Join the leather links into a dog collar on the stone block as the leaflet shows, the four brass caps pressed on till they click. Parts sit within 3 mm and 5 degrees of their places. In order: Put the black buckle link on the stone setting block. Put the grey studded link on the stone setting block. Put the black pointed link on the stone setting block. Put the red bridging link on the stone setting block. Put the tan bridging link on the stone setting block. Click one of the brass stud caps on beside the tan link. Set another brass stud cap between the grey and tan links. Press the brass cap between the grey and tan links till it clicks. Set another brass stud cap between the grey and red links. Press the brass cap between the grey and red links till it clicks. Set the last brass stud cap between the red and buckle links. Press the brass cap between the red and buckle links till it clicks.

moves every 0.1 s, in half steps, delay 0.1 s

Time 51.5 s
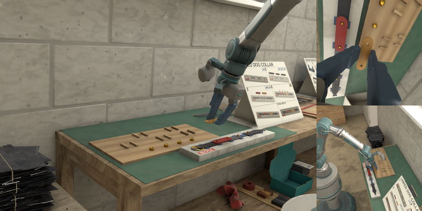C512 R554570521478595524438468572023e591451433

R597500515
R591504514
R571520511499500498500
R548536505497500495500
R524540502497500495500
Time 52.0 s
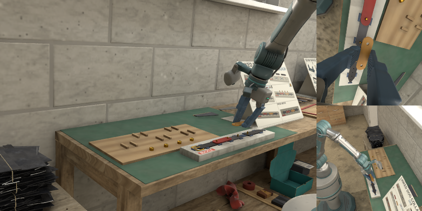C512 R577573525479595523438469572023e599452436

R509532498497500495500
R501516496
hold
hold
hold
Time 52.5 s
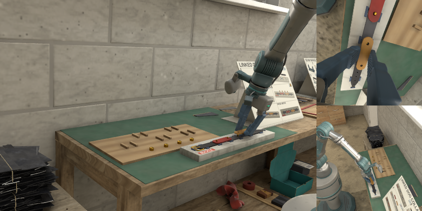C512 R579579525482596521437472572023e599454440

R500500498
R500502498
R500504498500500502500
R500504498
R500504498
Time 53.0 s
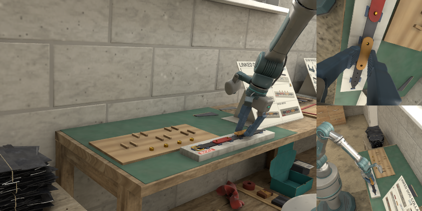C512 R579580525481596521437472572023e599455441

R499506498
R499506498
R500506498
hold
hold
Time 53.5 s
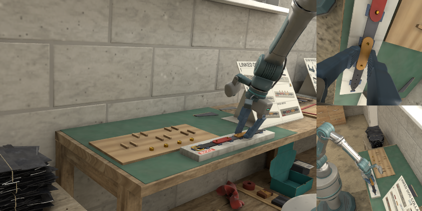C512 R579582525481596521437472572023e599455443

hold
hold
R499500498500500500510
R499500498500500500506
hold
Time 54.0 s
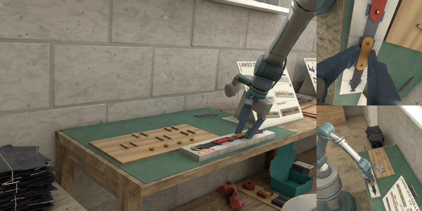C512 R579582525481596521437472572023e599455443

hold
R501502494
hold
hold
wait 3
R501484496
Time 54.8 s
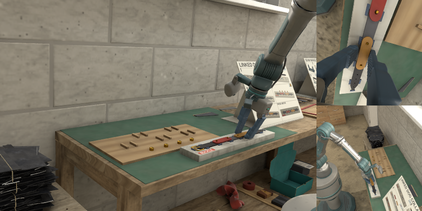C512 R579582525481596521437472572028e599455442

R497466495
R479446493
R454442487
R425460480502500500500
R403486474503500503503
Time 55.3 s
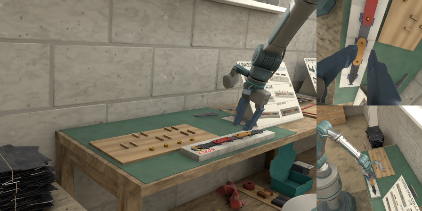C512 R574573524481596521437472572029e598452436

R394496472503500503500
R394496472503500503504
R393496474
R397502473503500503505
R415516477
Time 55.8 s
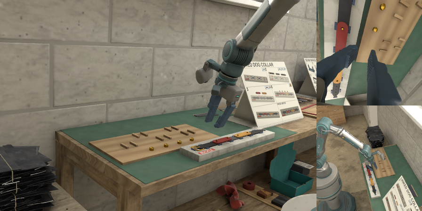C512 R547571517480595524438469572029e588451432

R440532483503500505500
R467540492
R489536495
R499520496
hold
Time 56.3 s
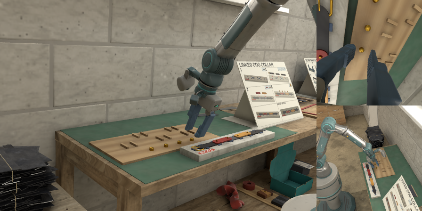C512 R532579514478594525439466572034e581455435

R502498499
hold
R500500498500500500488
R502508499
R502518499502498500482
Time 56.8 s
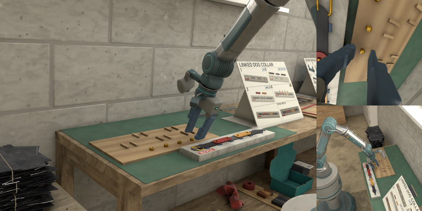C512 R532580514478594525439466571034e581455436

R502522499
R503520497500500500500
R503514497
R501508496
R500506498
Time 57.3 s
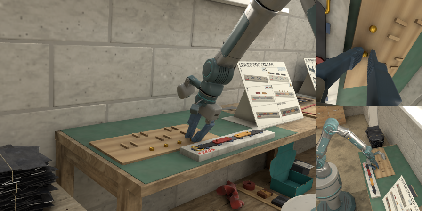C512 R533586514477594526439466571016e579457439

R500506498
hold
hold
R500504500500500500497
hold
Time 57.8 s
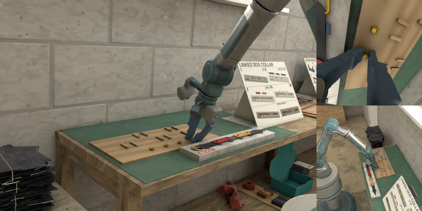C512 R533587513478594526438466571015e579457439

hold
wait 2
R500502498
hold
hold
R500484498
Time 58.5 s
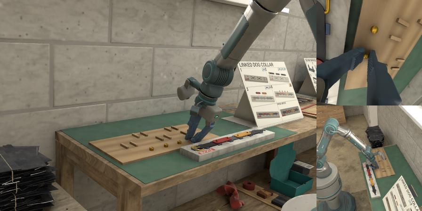C512 R533587514477594526439466571012e579457439

R500464498
R506436501
R516420504
R549436512
R581464522
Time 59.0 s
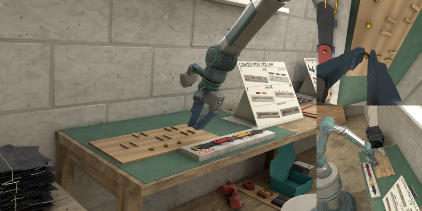C512 R536573514477594526438466571012e583453433

R600486528
R604494529
R604498527
R604498527499500498500
R602498529
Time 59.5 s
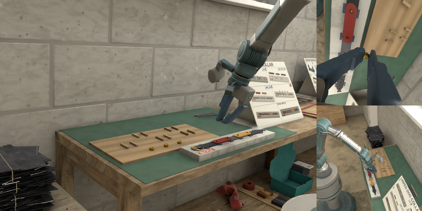C512 R563570522477594525438466571012e594451433

R598502528
R585514523
R564528516502500500500
R535536508504500501500
R514534501504502501500
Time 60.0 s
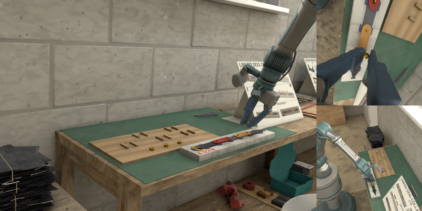C512 R585575529477594525438466571012e603453439

R503520497
hold
hold
hold
hold
R500500500
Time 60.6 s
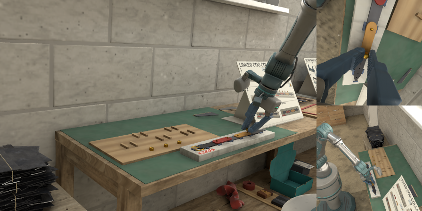C512 R586579529477593527439465571012e603455442

R500502500
R500504498
R499506498
R499506498
R500506498
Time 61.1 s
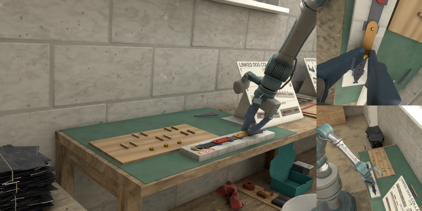C512 R586581530477594527439465571012e603455443

hold
hold
hold
R499504498
R499506498
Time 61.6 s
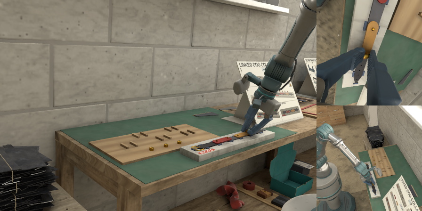C512 R586581530477593527439465571012e603456443

R499508498
R499510498
R499510498
R499508498500498500500
R499504498
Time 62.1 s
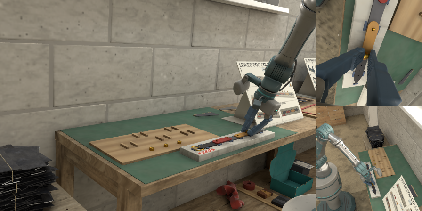C512 R586581530477593527439464571012e603456444

R499498498
R499494498
R499492498
hold
hold
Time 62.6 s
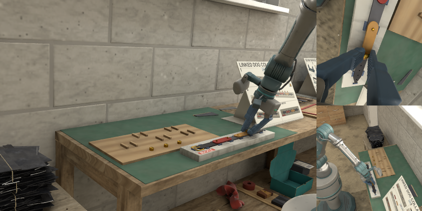C512 R586581530477593527438464570012e603455443

hold
R500500498
R500502498500500500505
R500502498
hold
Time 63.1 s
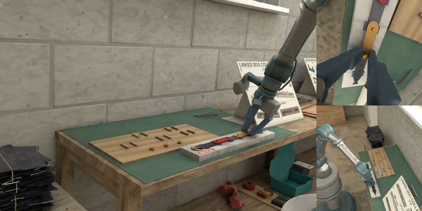C512 R586581530476594527438465570017e603456443

hold
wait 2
R500480498
R497462497
R480444489
R459442482500500500504
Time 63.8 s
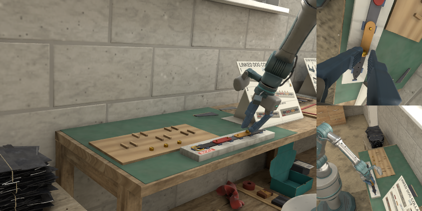C512 R585576530476593527438465570017e603454441

R431460471
R409484461500500500507
R397496458
R397498457498500500503
R399498457
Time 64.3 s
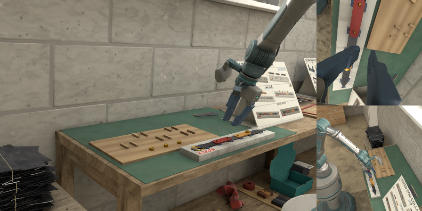C512 R563570521477594527439465571027e596450432

R399498457498500500503
R399498457
R399498459500500500503
R399498459
R405504460
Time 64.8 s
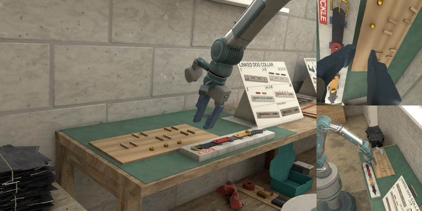C512 R535570510479594526438466571033e586450428

R429522470
R455540481
R480544491
R495538495
R501520496
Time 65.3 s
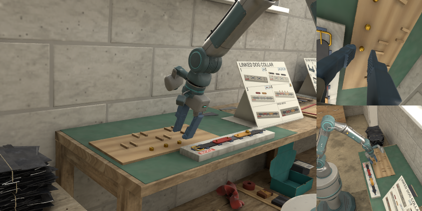C512 R521578504478594526438466571033e577453430

hold
hold
R502508499502500500489
R500520498502500500483
R500524498
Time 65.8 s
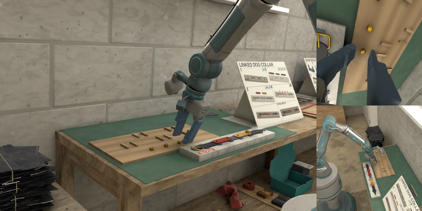C512 R521582504478594526439466571033e576454432

R500520498
R502514499
R502508499
R502506499
R500506498
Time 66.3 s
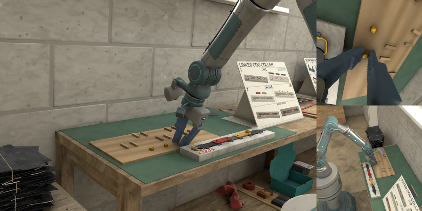C512 R521586504478594526439466571016e574456434

hold
hold
R500504500500500500497
hold
hold
hold
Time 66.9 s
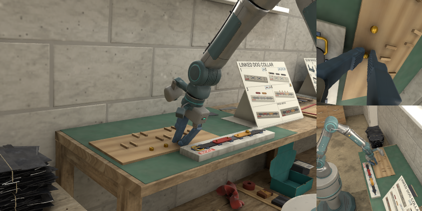C512 R521587504478594526438466571013e574457435

hold
hold
R500486498
R502466499
R506434499
R516420502
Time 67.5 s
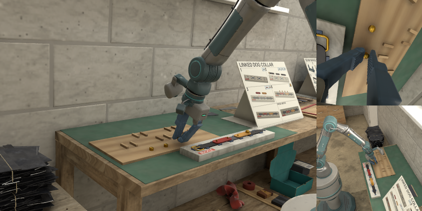C512 R521582504478594526438466571012e575455433

R549434512
R583464522
R600484528498500500500
R604494529
R604498529
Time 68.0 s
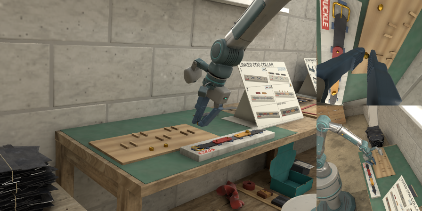C512 R540570509477594525438466571012e586450427

R606500528
R606498528499500498500
R603500527
R585514523
R564530518502500500500
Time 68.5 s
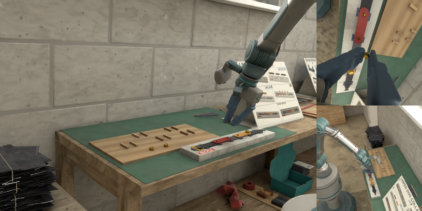C512 R568571518478594525438467571012e596449429

R537538509504500501500
R516534502506502501500
R502518499
R500504498
R500498498500500500500
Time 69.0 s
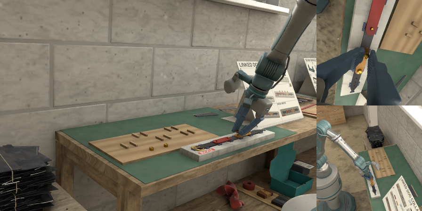C512 R574579520476593527439464571012e599452435

hold
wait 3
R499496498
R497496497
hold
hold
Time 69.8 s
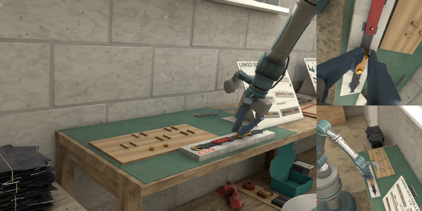C512 R574579520476593527439464571012e599452435

R501498496
hold
R500500498
R500502498
R500504498
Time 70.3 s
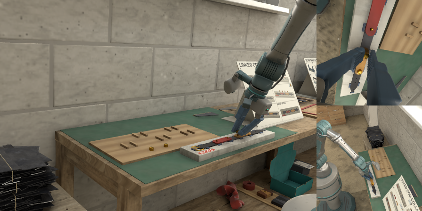C512 R574579520476593527439464571012e599452435

R500504498
R499506498
R499506496
R499504496
R500500498
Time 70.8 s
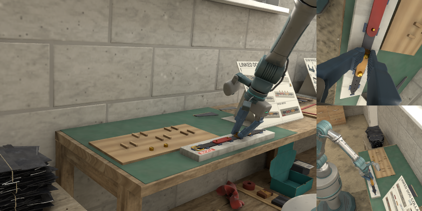C512 R574581520476593527439464571013e599452437

hold
hold
hold
R500502498
R499506498
R499508498
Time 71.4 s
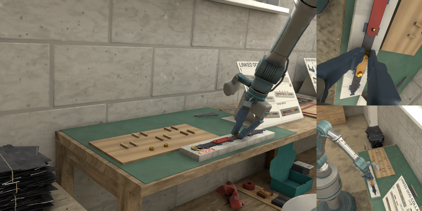C512 R574581520476593527439464571012e599452437

R499510498
hold
hold
R499504498
R499498498
R499494498
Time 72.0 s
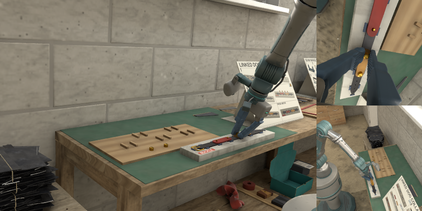C512 R574581520477593527439464570012e599452437

hold
R501494496
hold
hold
hold
